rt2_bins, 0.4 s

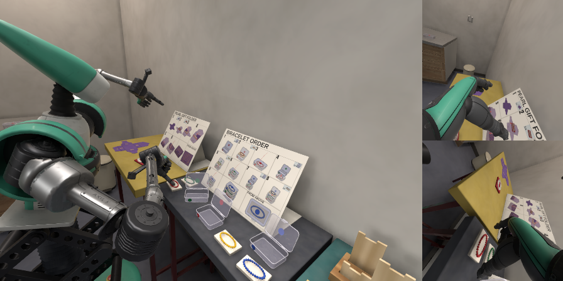R 399 61 62, 54 10 -83, -17 98 0, 69, tips 15 -11 124, 15 104 124, 6 43 74, -10 40 66, -22 39 60. L 393 412 354, 71 41 -58, 50 -86 0, 96, tips 15 12 123, 21 -106 124, 4 -106 125, -13 -107 122, -28 -104 102. Base. Camera 293 -753 521, 34 88 -32, 94 -35 3

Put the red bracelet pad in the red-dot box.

0 125 133 111 128 128 128 71 128 128 128 128 128 128 128 128 128 128 128 128 128 128 128 128 128 128 128 128 128 0 128 128 128 128 128 128 128 128 128 128 128 128 128 128 128 128 128 128
